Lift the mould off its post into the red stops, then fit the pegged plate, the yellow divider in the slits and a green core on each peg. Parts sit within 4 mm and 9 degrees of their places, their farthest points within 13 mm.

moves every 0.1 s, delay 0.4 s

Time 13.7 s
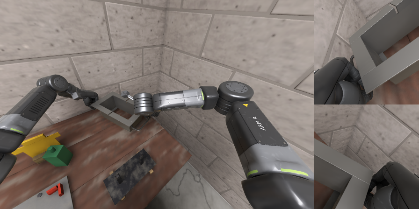C541 R492609350485599508549500587000t516544621i517550623m507545562r490543556l478542551e566550321 L415609363500600500451500413000t514457623i517450624m506455562r490458556l478458551e404572266

R500473498 L501472498e510481505
R500485499 L501484498e508489503
Le506493503
R500494498
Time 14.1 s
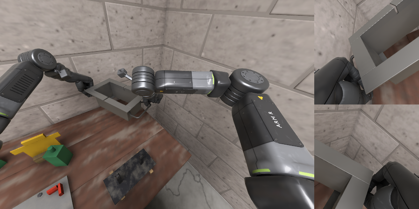C541 R492586350485599508549500587000t516544621i517550623m507545562r490543556l478542551e566539319 L415587364500600500451500413000t514457623i517450624m506455562r490457556l478458551e405560269

Lt507465480i507533479
hold
R501494498 B493499508
B480496524
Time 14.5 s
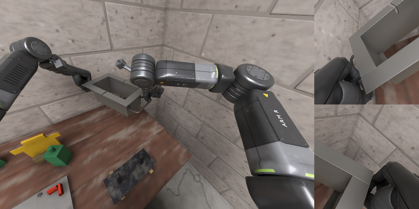C541 R492581350485599508549500587000t516544621i517550623m507545562r490543556l478542551e566536318 L415581364500600500451500413000t514457623i517450624m506455562r490457556l478458551e406555270

B464493542
B452490556
B444488565
B442487568
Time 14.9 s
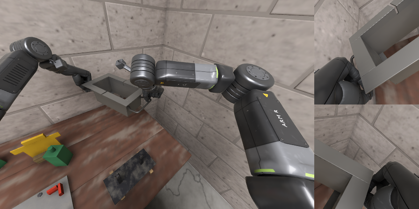C541 R492581350485599508549500587000t516545621i517551623m507545562r490543556l478542551e566536318 L415581364500600500451500413000t514456623i517449625m506455562r490457556l478458551e406555269

L501497498 B444488565
B452490556
B463492544
L502495500 B478495527
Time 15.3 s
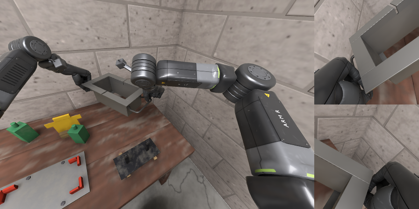C541 R493580349485598508549500587000t516544621i517551623m507545562r490543556l478542551e567536318 L415580363500600500451500413000t514456623i517449625m506455562r490457556l478458551e406555269

hold
hold
hold
hold
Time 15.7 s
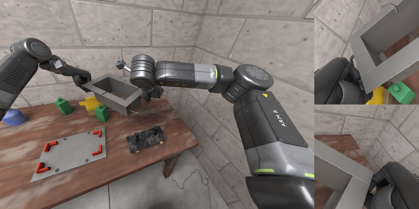C540 R492581351485599508549500587000t516544621i517550623m507545562r490543556l478542551e565537320 L414581364500600500451500413000t514457623i517449625m506455562r490457556l478458551e406556271

hold
hold
hold
hold
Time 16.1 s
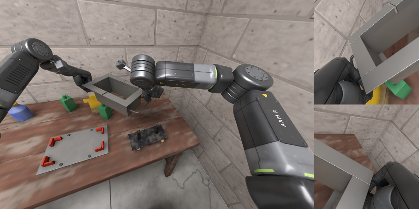C541 R492582351485599508549501587000t516544621i517551623m507545562r490543556l478542551e566536318 L415582364500600500451500413000t514457623i517449625m506455562r490457556l478458551e407555269

hold
Lt507465479
hold
R500494497 L500494494
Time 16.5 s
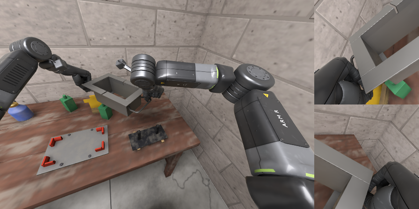C541 R492580350485599508549500587000t516544621i517550623m507545562r490543556l478542551e566536319 L415581364500600500451500413000t514457623i517449625m506455562r490457556l478458551e406555270

R498495497500498500500 L496496490500498500500
R493498497500495500500 L491498484500495500500
R488500496500492500500 L486500475500492500500
R483501494501490500500 L481503465500490500500
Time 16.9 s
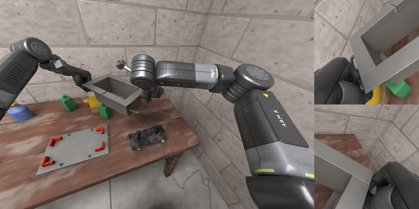C541 R492581350485599508549500587000t516544621i517550623m507545562r490543556l478542551e566536318 L415581364500600500451500413000t514456623i517449625m506455562r490457556l478458551e406555269

R478503493501487500500 L476505455500487499500
R474506493501484500500 L473506449500485499500
R471508494500483500500 L473506447500483500500
R469508494500482500500 L474507446500483500500
